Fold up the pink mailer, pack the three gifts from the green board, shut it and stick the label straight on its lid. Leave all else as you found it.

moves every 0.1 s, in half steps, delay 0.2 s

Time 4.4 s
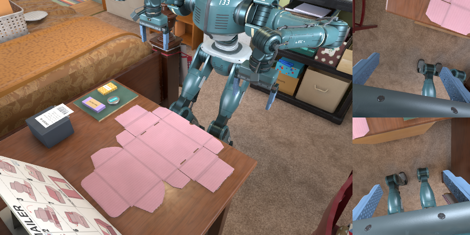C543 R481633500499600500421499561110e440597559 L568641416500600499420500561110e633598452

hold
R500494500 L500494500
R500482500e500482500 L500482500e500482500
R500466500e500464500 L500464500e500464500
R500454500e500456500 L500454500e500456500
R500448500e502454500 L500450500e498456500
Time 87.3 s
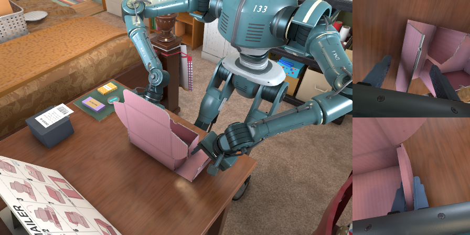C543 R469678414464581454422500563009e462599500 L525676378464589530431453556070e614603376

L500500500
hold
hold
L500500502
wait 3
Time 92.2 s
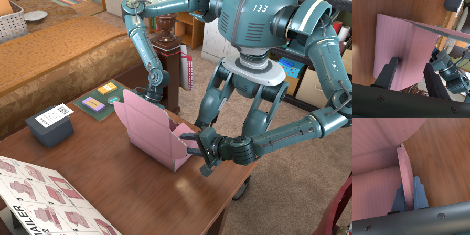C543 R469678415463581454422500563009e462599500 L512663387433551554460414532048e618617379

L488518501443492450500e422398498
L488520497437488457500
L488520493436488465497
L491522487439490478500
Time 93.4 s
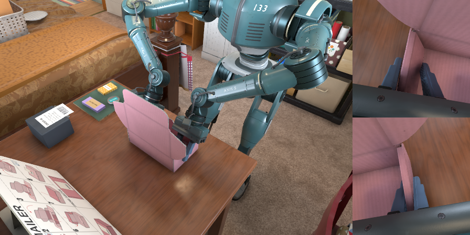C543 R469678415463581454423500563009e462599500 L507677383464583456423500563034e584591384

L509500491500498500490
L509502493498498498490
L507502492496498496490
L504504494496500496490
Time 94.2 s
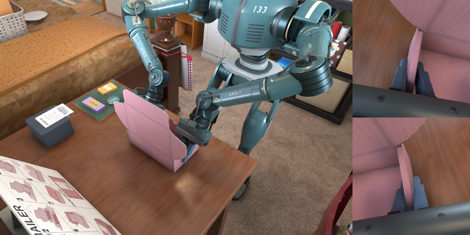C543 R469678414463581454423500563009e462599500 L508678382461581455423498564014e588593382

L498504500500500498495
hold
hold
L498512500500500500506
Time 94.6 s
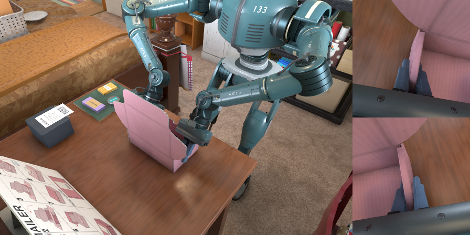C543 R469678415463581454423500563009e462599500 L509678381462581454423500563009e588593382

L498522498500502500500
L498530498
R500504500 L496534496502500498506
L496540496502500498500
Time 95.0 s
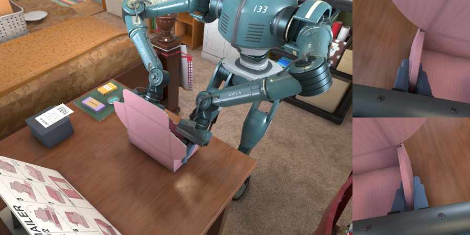C543 R469678415463581454423500563009e462600500 L509678381462580454423500564010e588594382

L496536494502500500510
L496536494500500500506
hold
hold
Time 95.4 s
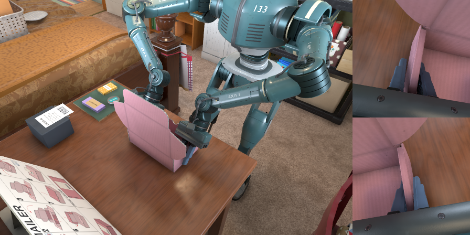C543 R469678415463581454423500563009e462600500 L508680381462581456423499564020e587595382

L497528492
L498518494
L500506496
L500498498
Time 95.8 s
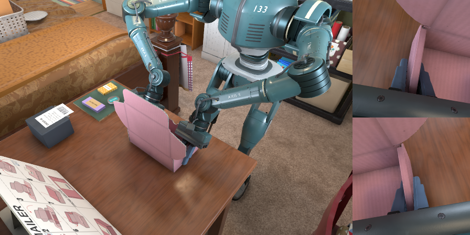C543 R469678415463581454423500563009e462600500 L508680381463582457423499564016e587595382

L500492500496500504497
hold
L498496500498500502497
L498500500500500500497
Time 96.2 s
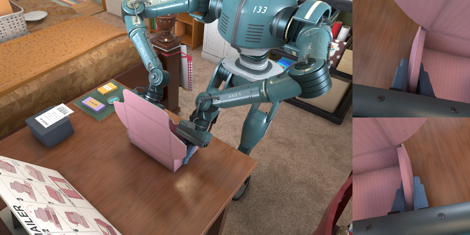C543 R469678415463581454422500563009e462600500 L509679381462581455423500564013e588595382

L498500500500500500497
hold
L500500500
L500500500500500500497e496492502
hold
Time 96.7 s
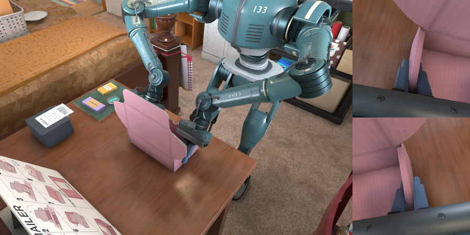C543 R469678415463581454422500563009e462599500 L509679381462581455423500564009e588595382

hold
hold
R500498500502500500521
R502492500
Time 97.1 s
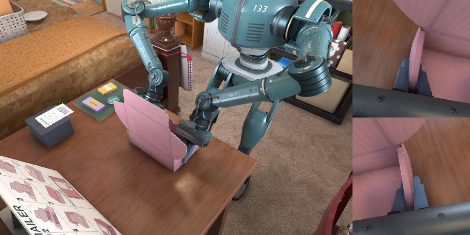C543 R469678415463581454422500563009e462599500 L509679381462581455423500564009e587594382

hold
R502490502500500498500
R507468511504500496500
R513438519511502491500e495452514
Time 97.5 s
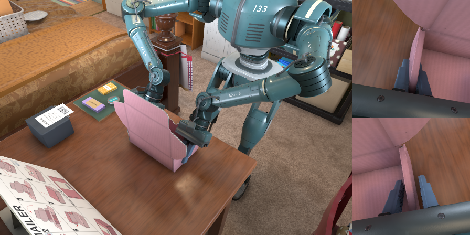C543 R469677415463581455422500563030e462599500 L509679381462581455423500564009e588594382

R512422533522510477500e497434516
R501422544531524466500e499442516
R474444558525548464500
R445472568514570469500
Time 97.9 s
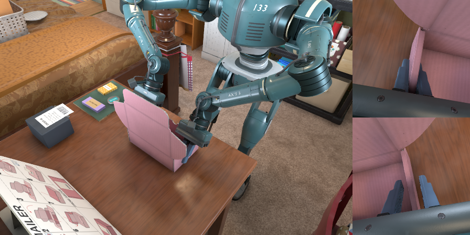C543 R471666419469588463425501566030e461589503 L509679381462581455423500564009e587594382

R423496573508582474500
R407508569506584478528e486510549
R395518563505580482500e491510537
R386526558505576482500e494516526
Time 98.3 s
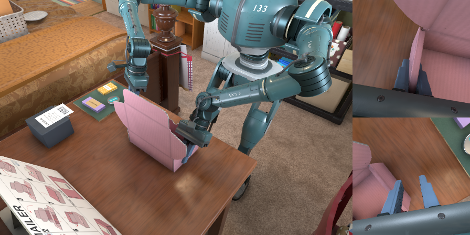C543 R460658433481597486464507593030e458586513 L509679381462581455423500564009e587594382

R384530554503572482500
R386530552503572484500
R396528549503566486500
R413522538503554488500
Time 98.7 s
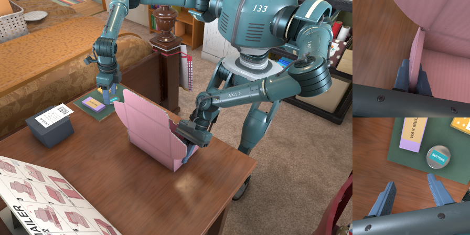C543 R436663446492600497524505597058e456590519 L509679381462581455423500564009e587594382

R448512522500532494500
hold
R498498500500500502500
hold
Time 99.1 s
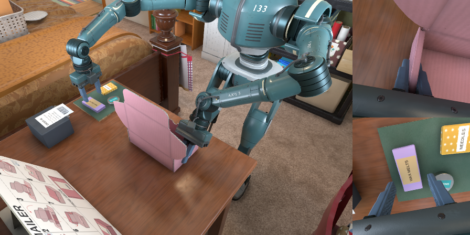C543 R418668455501600500560499580058e457596516 L509679381462581455423500564009e587594382

R500504500
R498518500
R496536500
R496544500
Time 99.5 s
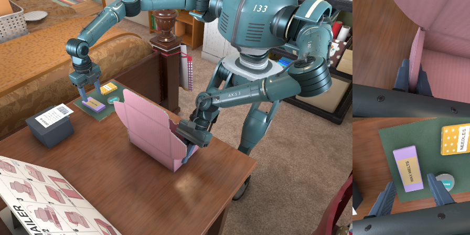C543 R417668455501600500560500580058e457596516 L509679381462581455423500564009e587594382

R496540500
R498534500e503510486
R500526500e503508492
R500514500e502508500
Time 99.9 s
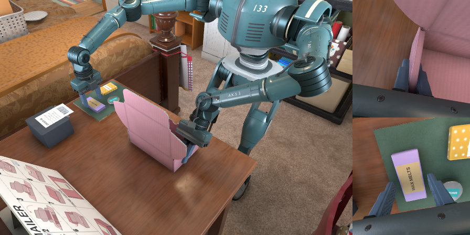C543 R416676455501600500560499580058e457601514 L509679381462581455423500564009e587594382

Re500502498
R498502500
L500500500
hold
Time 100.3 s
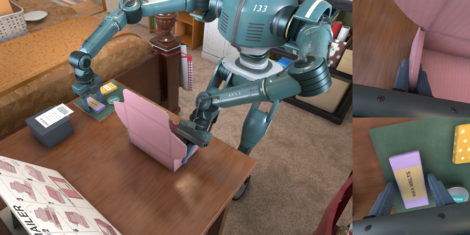C543 R416680455501600500560500580058e458602513 L509679381462581455423500564009e587594382

R502500500500500500497
hold
R500498500500500500497
R498498500500500500497
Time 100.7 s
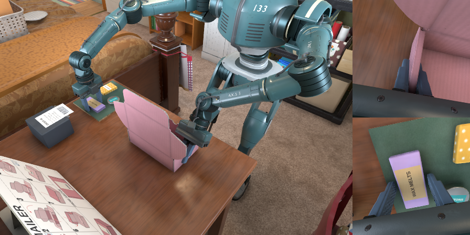C543 R416680455501600500560500580055e458602513 L509679381462581455423500564009e587594382

hold
R500502500500500500497
hold
R500500500500500500497
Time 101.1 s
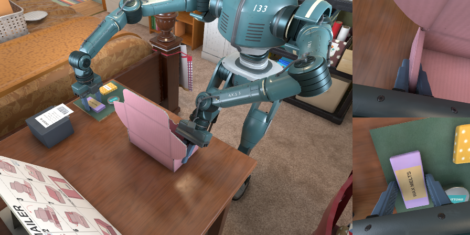C543 R416680455501600500560500580049e458602513 L509679381462581455423500564009e587594382

hold
R500500500500500500497
hold
R500500500500500500497
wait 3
R502500500
R504498502
hold
